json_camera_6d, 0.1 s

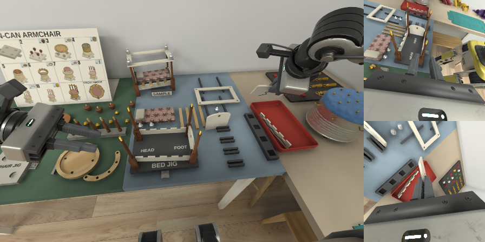R 279 -101 441, 14 17 98, 22 -96 14, 4. L -204 46 334, 86 27 44, 10 75 -66, 26. Base. Head -6 49. Camera 444, 0 -66 -75
{"right": {"position": [0.279, -0.101, 0.441], "rotation": [-0.965, -0.199, 0.171, 0.224, -0.965, 0.140], "gripper": 0.004}, "left": {"position": [-0.204, 0.046, 0.334], "rotation": [0.499, -0.612, -0.613, 0.104, 0.745, -0.659], "gripper": 0.026}, "base": [0.000, 0.000, 0.000], "head": [-0.112, 0.851]}

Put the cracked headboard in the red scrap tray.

{"right": {"position": [0.314, -0.105, 0.463], "rotation": [-0.991, -0.102, 0.088, 0.108, -0.991, 0.075], "gripper": 0.000}, "left": {"position": [-0.204, 0.046, 0.334], "rotation": [0.500, -0.612, -0.613, 0.104, 0.745, -0.659], "gripper": 0.026}, "base": [0.000, 0.000, 0.000], "head": [-0.112, 0.850]}
